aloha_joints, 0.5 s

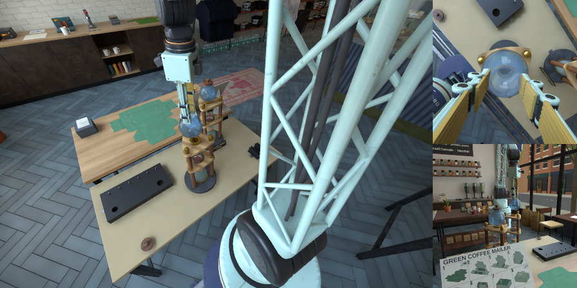R joints 8 8 127 2 44 -54, 528 -67 1256, 1 2 -100, 70 -71 0, 55. Torso joints 234. Base. Camera 42 162 1661, 53 -40 -75, -60 -80 0
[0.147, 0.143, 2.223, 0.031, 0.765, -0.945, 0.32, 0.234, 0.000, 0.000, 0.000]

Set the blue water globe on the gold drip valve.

[0.152, 0.163, 2.241, -0.001, 0.733, -0.926, 0.26, 0.234, 0.000, 0.000, 0.000]
